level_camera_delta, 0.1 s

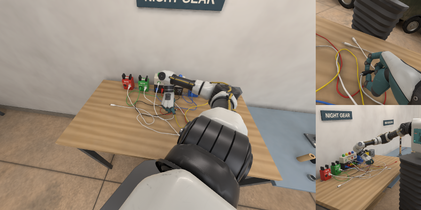R 108 577 434, 27 96 -9, -32 0 -95, 0, tips 15 36 106, 26 54 107, 7 45 63, -10 43 56, -22 42 51. Base. Head -51 49. Camera 627, 1 76 65, 100 -2 0

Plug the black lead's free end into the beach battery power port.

R502500500500500500500t505512494i494490493m500500500r500500500l500500500 B486491490
